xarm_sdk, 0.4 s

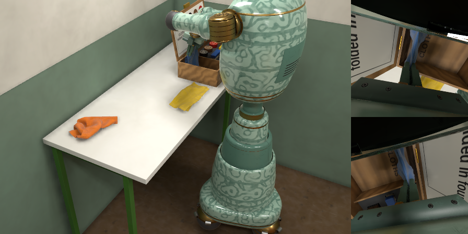R 506 -151 146, 24 7 -97, 93 25 25, 3. L 477 -57 147, 25 7 -97, -93 -26 -26, 4. Base. Camera -821 1414 1075, 57 -59 -57, -72 -69 0
right.set_servo_cartesian([505.9, -150.8, 146.5, 165.4, -0.1, 105.3])
right.set_gripper_position(24)
left.set_servo_cartesian([477.0, -56.6, 147.1, -164.8, -0.2, -74.6])
left.set_gripper_position(28)
base.move(0.0, 0.0, 0.0)

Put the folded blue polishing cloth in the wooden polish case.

right.set_servo_cartesian([478.0, -158.2, 128.1, 165.3, -0.1, 105.2])
right.set_gripper_position(0)
left.set_servo_cartesian([448.9, -64.2, 127.9, -164.7, -0.2, -74.6])
left.set_gripper_position(0)
